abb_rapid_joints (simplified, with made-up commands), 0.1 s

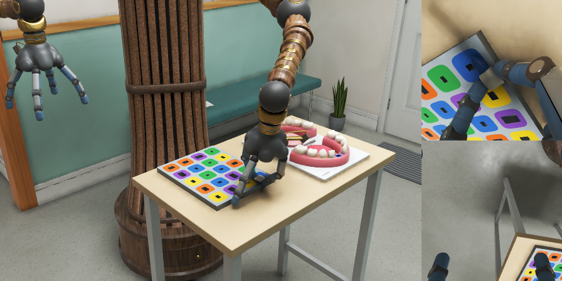R joints 74 77 -91 121 78 -96 -43, 557 -378 231, 0 0 -100, 0 100 0, 195, tips 0 -110 179, 109 0 179, 0 109 179, -109 0 179. L joints 28 73 -101 54 91 -82 -108, 776 237 32, -23 -5 -97, 68 71 -19, 18, tips 0 18 180, 131 0 169, 0 -20 179, -131 0 169. Torso joints 410. Base. Camera 1859 -44 689, -89 11 -43, 13 99 -2
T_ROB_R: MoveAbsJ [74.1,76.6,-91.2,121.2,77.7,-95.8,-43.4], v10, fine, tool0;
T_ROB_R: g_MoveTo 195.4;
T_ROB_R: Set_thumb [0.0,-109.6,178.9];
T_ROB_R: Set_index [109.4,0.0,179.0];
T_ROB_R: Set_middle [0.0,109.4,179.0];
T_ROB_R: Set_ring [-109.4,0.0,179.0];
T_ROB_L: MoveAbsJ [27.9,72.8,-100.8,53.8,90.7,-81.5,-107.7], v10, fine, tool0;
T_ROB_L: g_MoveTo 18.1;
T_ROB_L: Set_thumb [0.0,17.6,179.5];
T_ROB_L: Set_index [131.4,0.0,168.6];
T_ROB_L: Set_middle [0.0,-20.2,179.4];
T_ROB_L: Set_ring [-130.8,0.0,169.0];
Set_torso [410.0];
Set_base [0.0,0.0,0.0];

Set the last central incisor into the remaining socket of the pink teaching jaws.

T_ROB_L: MoveAbsJ [28.3,73.2,-100.6,54.6,90.7,-81.9,-107.3], v40, fine, tool0;
T_ROB_L: g_MoveTo 3.4;
T_ROB_L: Set_thumb [0.0,11.6,176.3];
T_ROB_L: Set_index [127.6,0.0,171.3];
T_ROB_L: Set_middle [0.0,-12.9,175.6];
T_ROB_L: Set_ring [-127.4,0.0,171.4];
